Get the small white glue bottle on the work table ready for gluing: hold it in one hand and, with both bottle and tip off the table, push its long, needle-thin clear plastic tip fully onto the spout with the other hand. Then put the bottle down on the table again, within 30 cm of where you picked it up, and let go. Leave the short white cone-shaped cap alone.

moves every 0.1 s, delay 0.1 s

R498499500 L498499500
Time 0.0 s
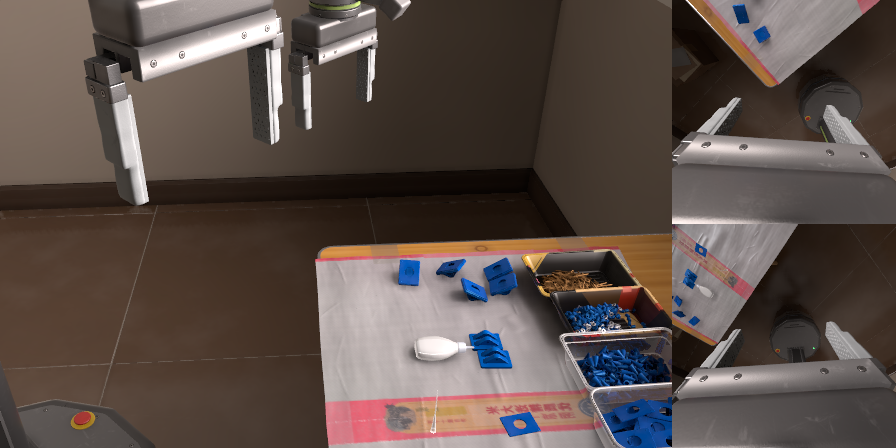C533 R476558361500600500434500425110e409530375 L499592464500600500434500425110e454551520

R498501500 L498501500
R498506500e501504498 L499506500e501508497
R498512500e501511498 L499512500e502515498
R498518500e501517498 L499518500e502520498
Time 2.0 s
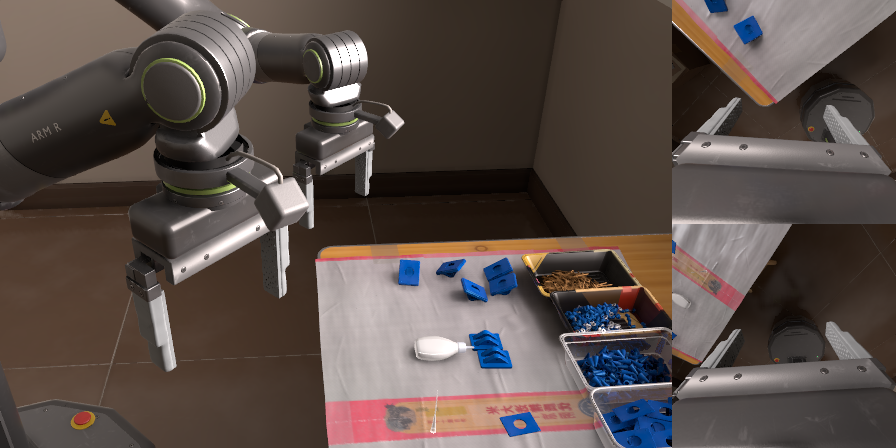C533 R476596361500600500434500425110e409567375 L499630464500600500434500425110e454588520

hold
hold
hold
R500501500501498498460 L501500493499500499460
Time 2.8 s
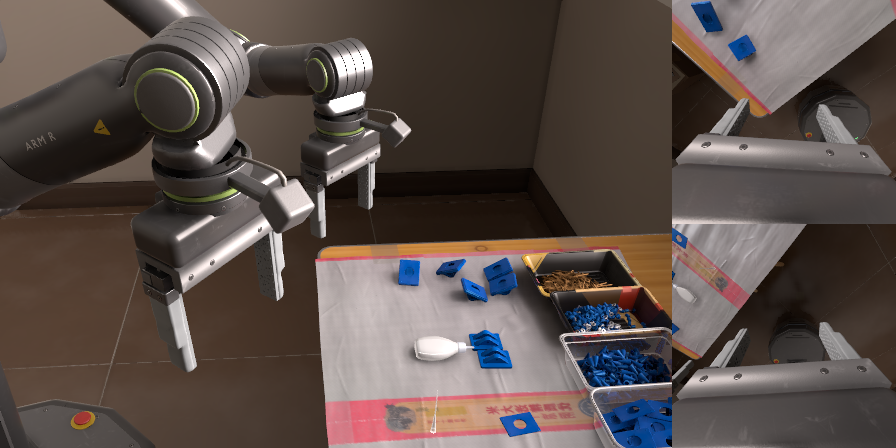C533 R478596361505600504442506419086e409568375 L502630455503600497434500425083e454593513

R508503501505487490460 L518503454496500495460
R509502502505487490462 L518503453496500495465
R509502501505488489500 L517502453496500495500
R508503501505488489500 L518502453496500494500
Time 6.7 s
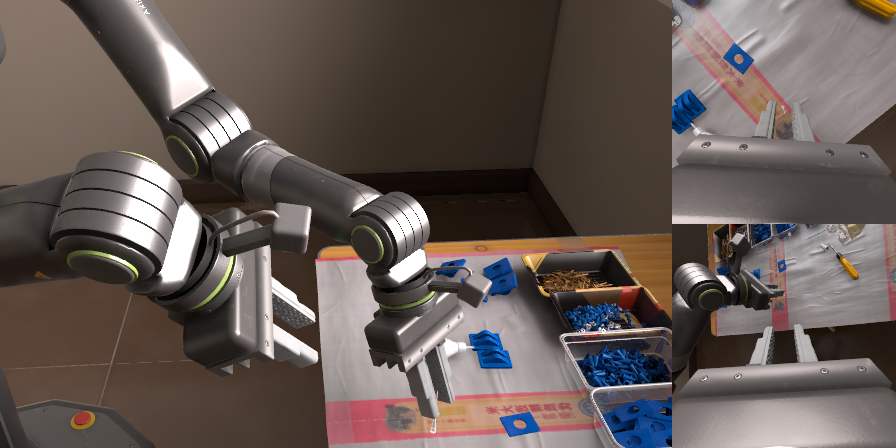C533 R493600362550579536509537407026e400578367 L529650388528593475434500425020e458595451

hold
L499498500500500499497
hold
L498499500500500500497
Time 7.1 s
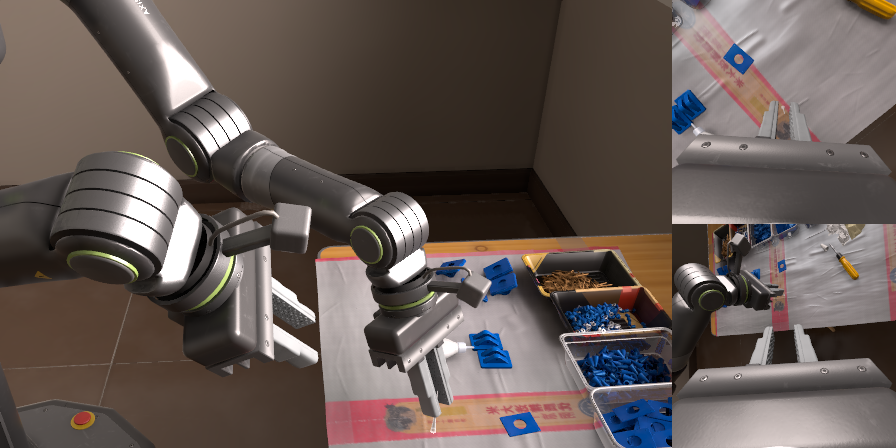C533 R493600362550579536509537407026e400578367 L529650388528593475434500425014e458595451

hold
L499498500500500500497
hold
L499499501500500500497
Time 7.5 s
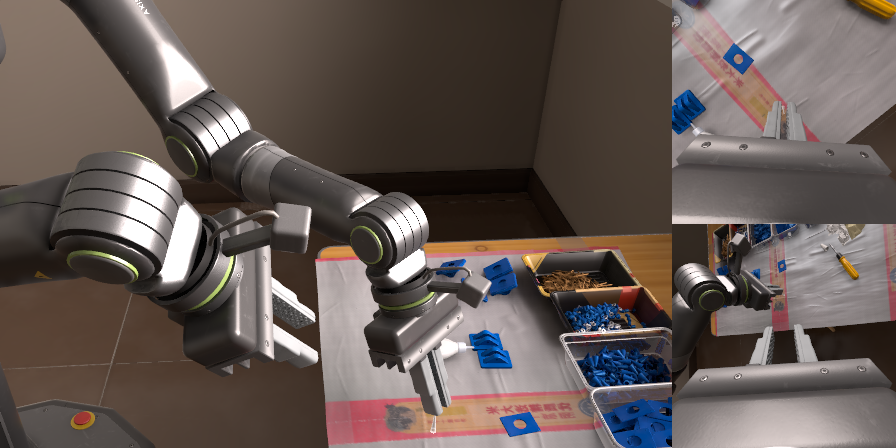C533 R493600362550579536509537407026e400578367 L529650388528593475434500425007e458595451

L498499501
hold
hold
hold
R500500500500500497500 L498494500500500502500
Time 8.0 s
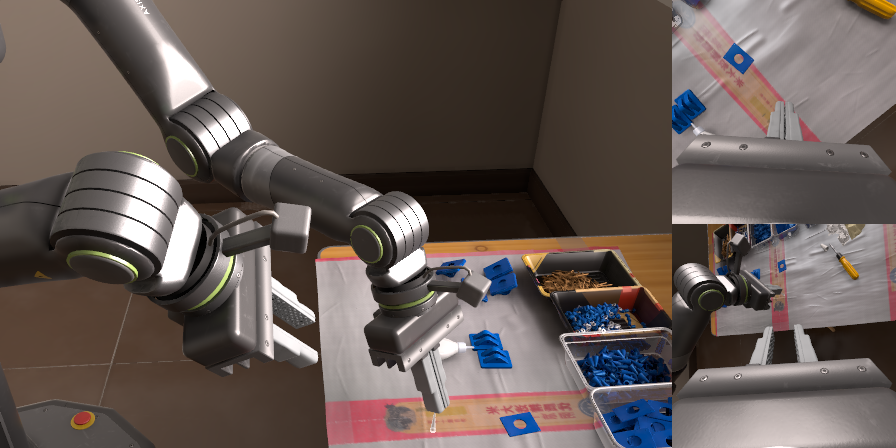C533 R493600362550579536509537407026e400578367 L529650388528593475434500425000e458595451

R503500500499500494500 L497488499500501504500
R506501500499499491500 L497478496500503505500
R509501499498499488500 L495470492500503507500
R510502498498499485500 L493464484499503508500
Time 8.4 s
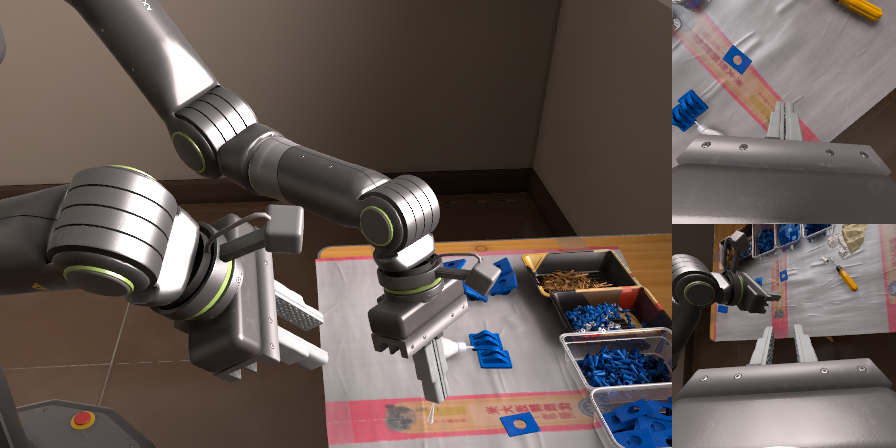C533 R496601362558574536513535407026e399580368 L528643387521594474432495427000e460593451

R511501499498499484500 L491461479499503508500
R512502499498499483500 L490459477500503507500
R513501500498498483500 L490458475500503506500
R512501499497498483500 L490459474500503506500
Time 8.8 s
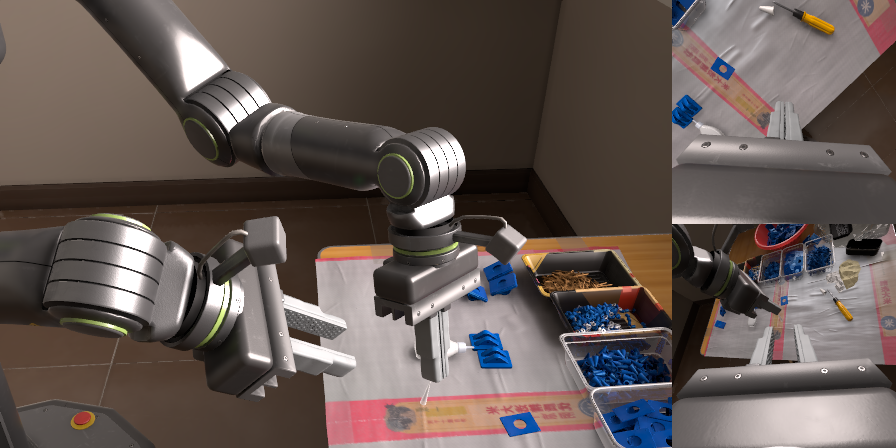C533 R502602361573559535523527406026e395585370 L525627378509596473430487430000e466585444

R511501499497499483500 L490459474500502506500
R510501499498499485500 L489460475500502506500
R509500499498499486500 L488462477499503506500
R506499499499500490500 L486468481499503507500
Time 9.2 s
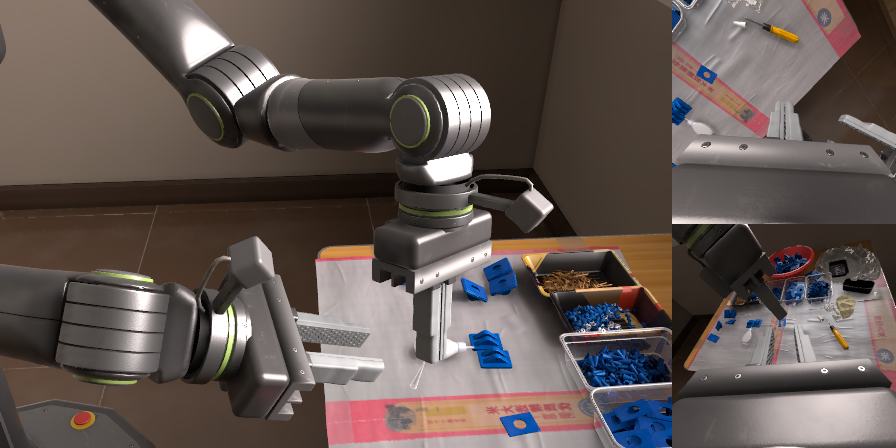C533 R508603361584541535530517406026e393587370 L521609367500596473429481432000e470574434

R502500500499500494500 L484476485500503507500
R500499500499500496500 L486485490500503506500
L489493495499502505500
L493497499
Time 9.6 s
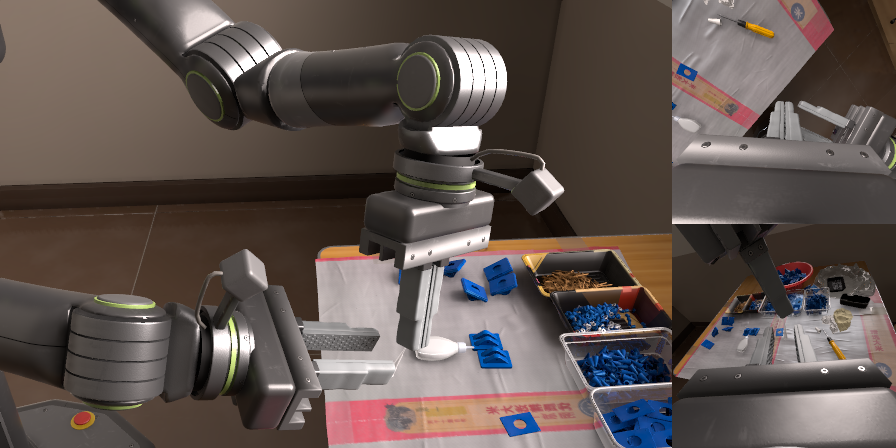C533 R510603360588534534531513406026e393587370 L515601361489595472428473436000e472565428

hold
L498499501
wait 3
R498498501
R498497502
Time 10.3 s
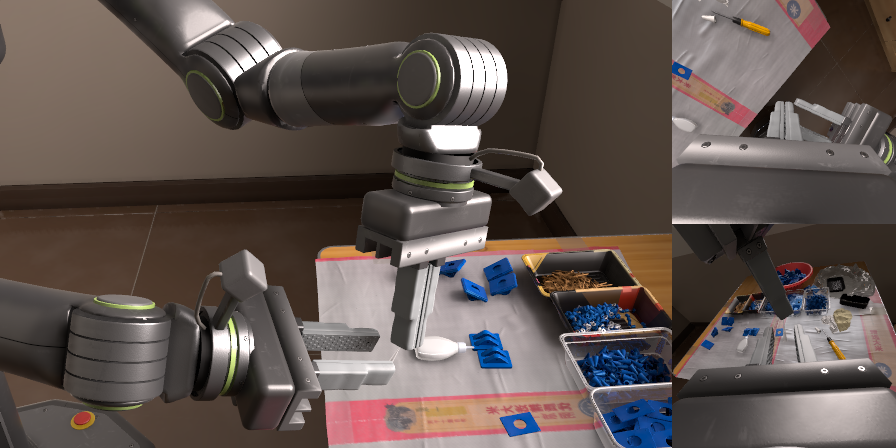C533 R510603360588534534531513406026e393587370 L515600361488595472429472436000e472565428

hold
hold
R498499500
hold
R500499500500500500494
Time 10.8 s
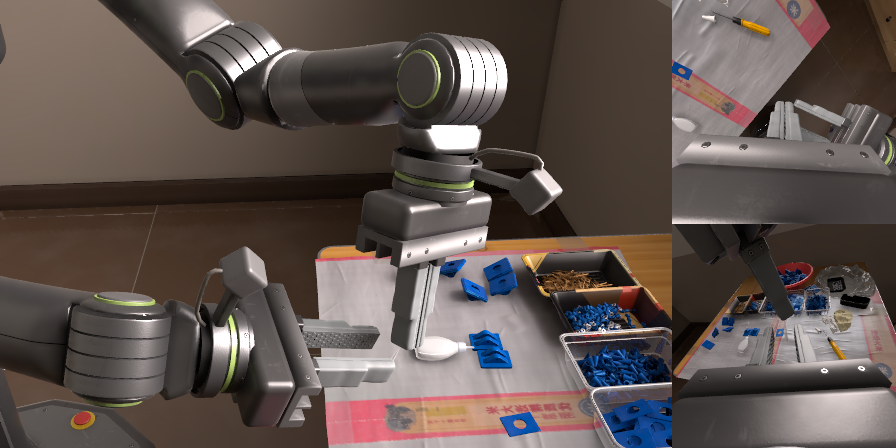C533 R510603361588534534531513406026e393587370 L515600361488595472429472436000e472565428

R502500501
R505501503
R508503504
R508503504
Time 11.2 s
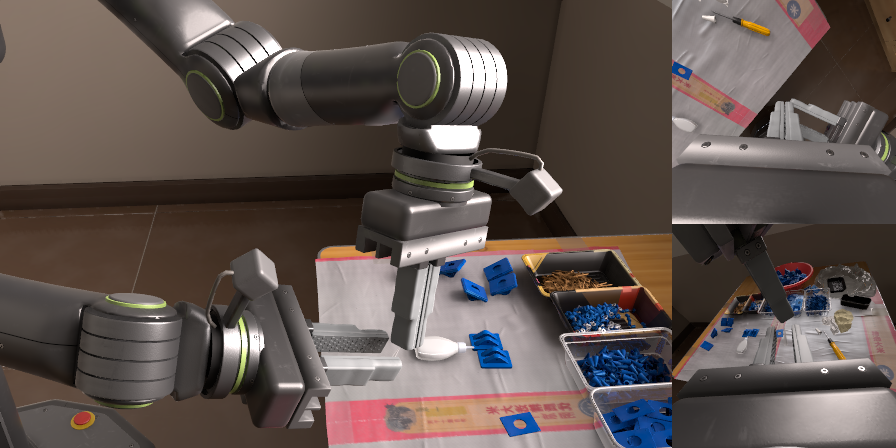C533 R512604361588534534532513406020e394586370 L515600361488595472429472436000e472565428

R505502503
R502500502
hold
hold
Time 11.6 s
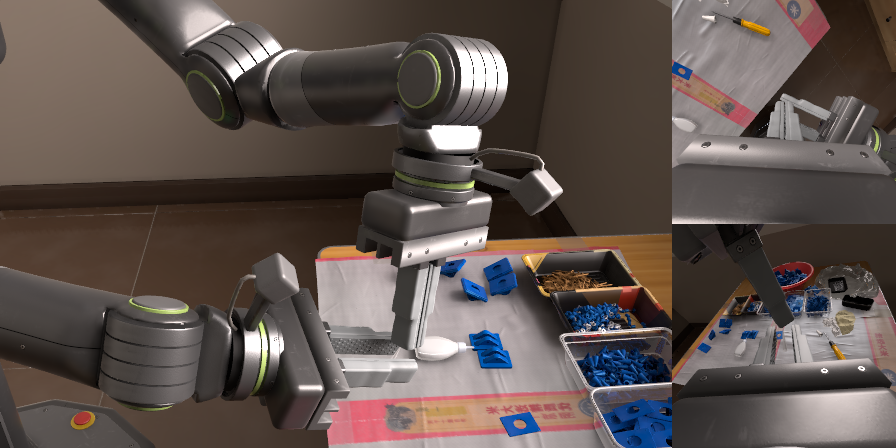C533 R515605362588534534531513406020e397582369 L515600361488595472429472436000e472565428

R498499500501500500480
hold
R498498500500500500500
R497498501
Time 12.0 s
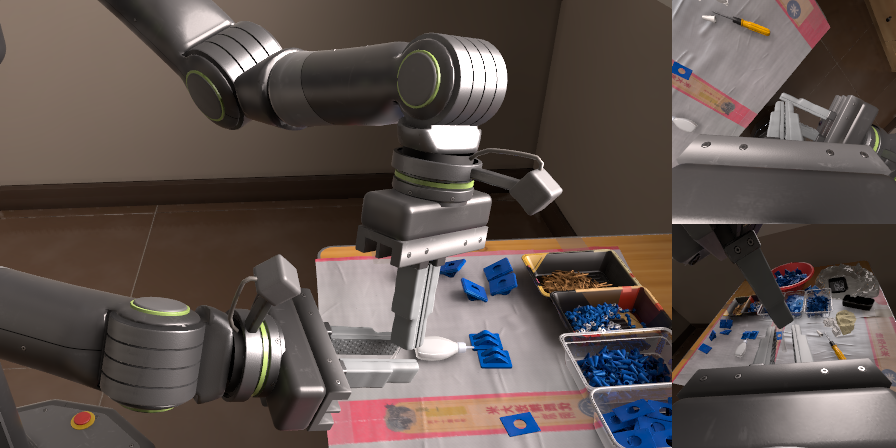C533 R515605362587534534531514406020e397582369 L515600361488595472429472436000e472565428

hold
hold
hold
hold
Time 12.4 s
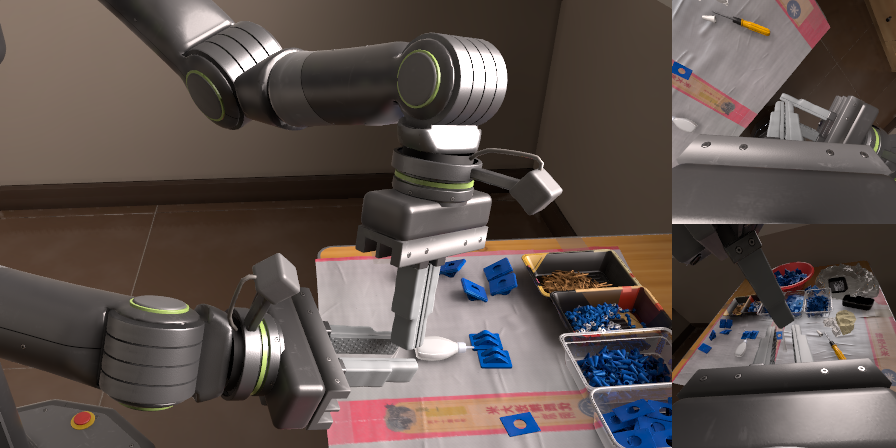C533 R515605362587534534531514406016e397582369 L515600361488595472429472436000e472565428

hold
hold
hold
hold
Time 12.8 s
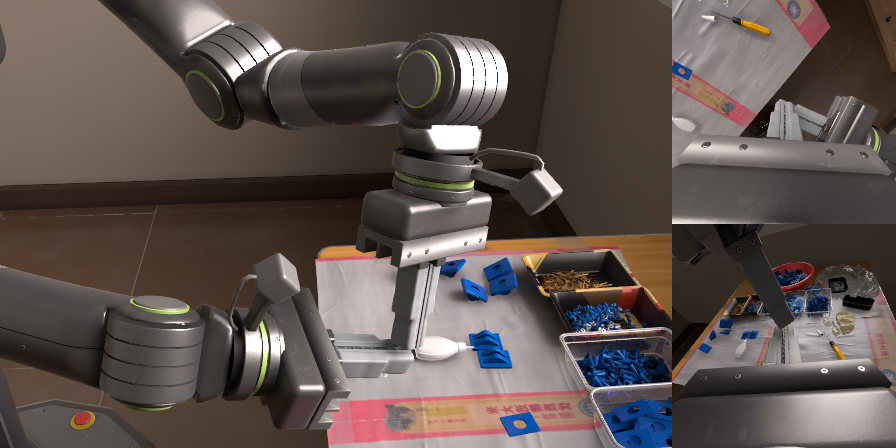C533 R515605362587534534531514406001e397582369 L515600361488595472429472436000e472565428

L498499501500500500528
hold
hold
hold
hold
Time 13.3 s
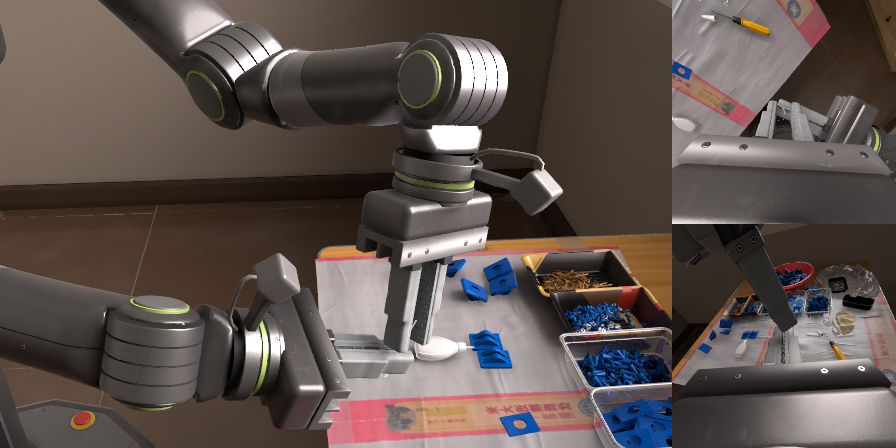C533 R515605362587534534531514406001e397582369 L515600361487595472429472436026e472565428

hold
L497496502500500500528
L496491506501499500500
L494485513501498499500
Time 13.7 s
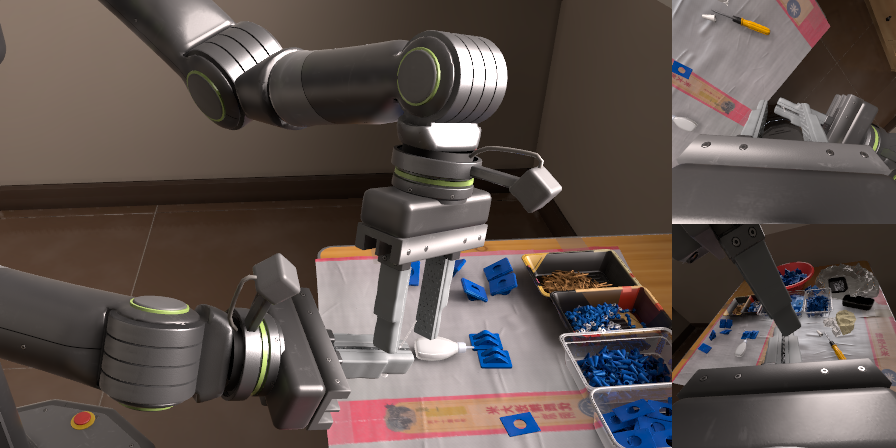C533 R515605362587534534531514406001e397582369 L514600361487595472429472436049e472565429

L493481520501497499500
R498497499500501501500 L495487526502495499500
R499494496500503502500 L499499529502492499500
R500489491499505504500 L505515532503489499500
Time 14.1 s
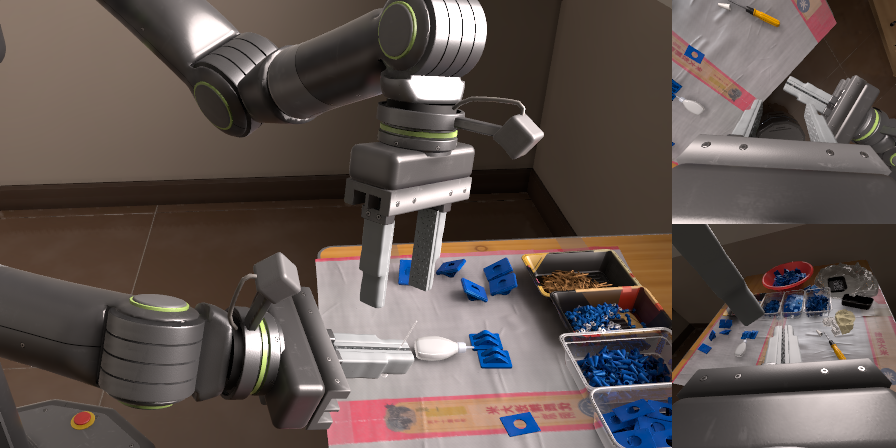C533 R515605362587535533530514406001e397582369 L513594371491596473433474431056e472570434

R501485487499508506500 L510528534504487498500
R501481483500511507500 L512535535505486498500
R501478480500513508500 L512537536505485498500
R502477478499514509500 L512537536505485497500
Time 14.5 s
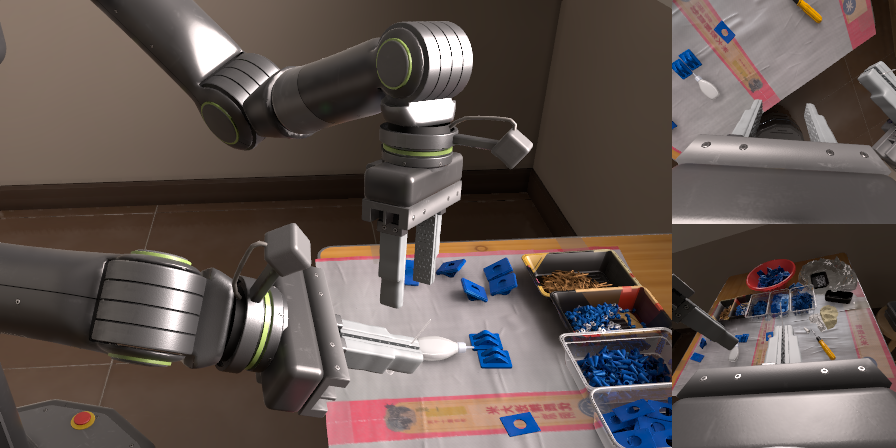C533 R516598355587544521516516403001e398581369 L518607386498598478448481417056e471580445

R502477478499514510500 L513537536505485497500
R502477479499514510500 L513536536505485498500
R501478479499514509500 L512536536505485498500
R500478479499514509500 L512536535505486497500
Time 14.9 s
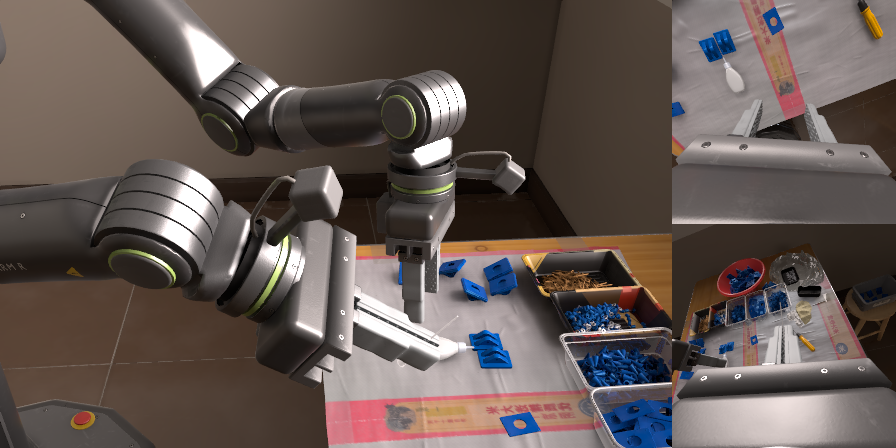C533 R518589345583556502493515401001e403574367 L524623402506599486468489406056e469587456

R500477478499514509500 L512536535504485497500
R500478479500513509500 L511535533504485497500
R500480481500512508500 L509534529505486497500
R499483485499510507500 L506529521504488498500
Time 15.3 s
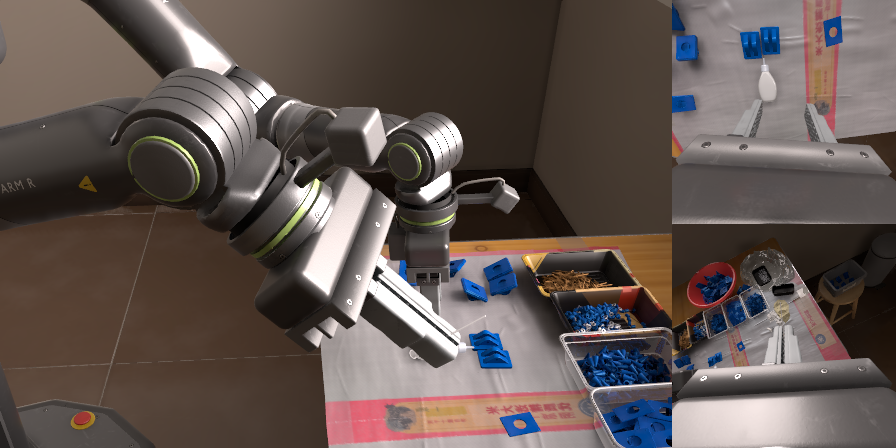C533 R519580336573567486471512405001e409563364 L530640416512599495489496401056e466592465

R498488490499507505500 L503520514503491498500
R497492494500504502500 L501511508502494498500
R497496498
hold
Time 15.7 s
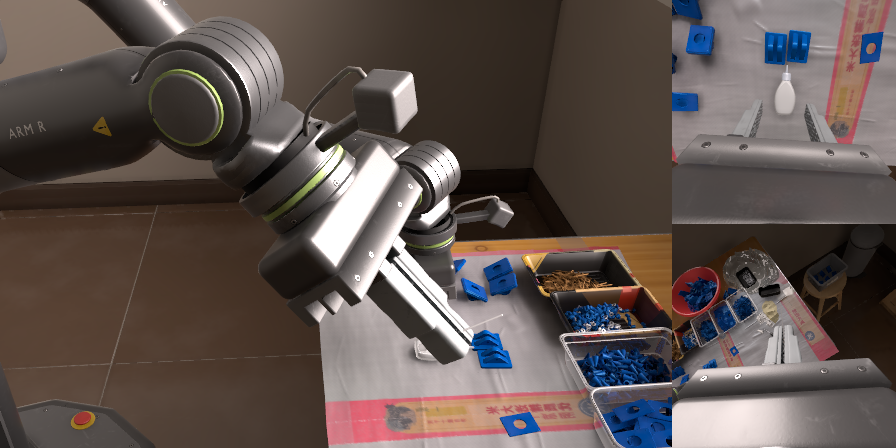C533 R519575332567571479462509408001e412553362 L532648422514599500502500400056e464593466

R498499501500500500500
hold
hold
L499502500500500500497
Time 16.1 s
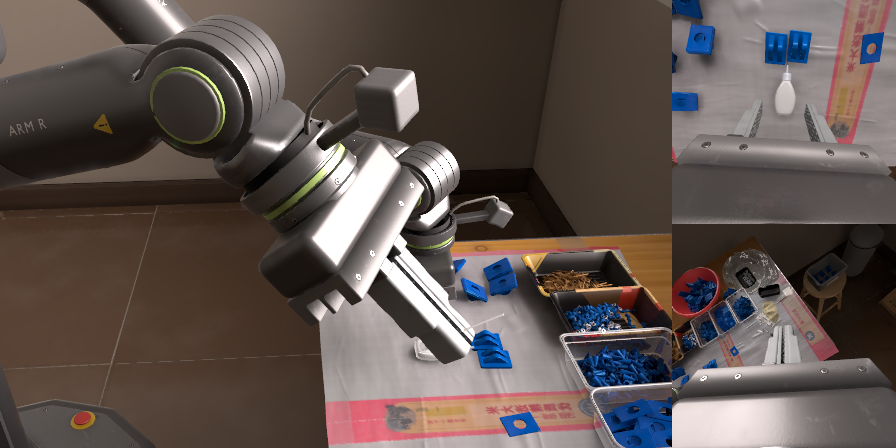C533 R519575332567571479461509408001e413553362 L531648422514599500502500400056e464594466

L499507499
L498512499500499500500
R497499500 L499515499
L499516499500499500497
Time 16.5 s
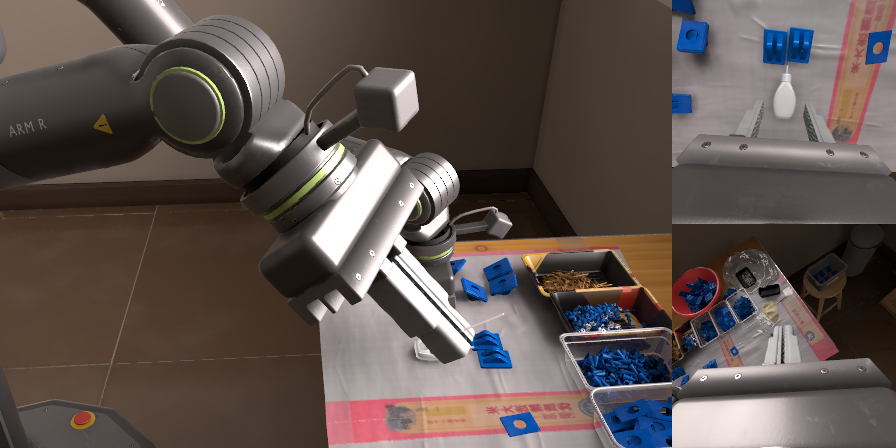C533 R519575332567571479461509408001e413553362 L531653422514599501502500400053e464594465

L499513500
L498509500
L498505500
hold
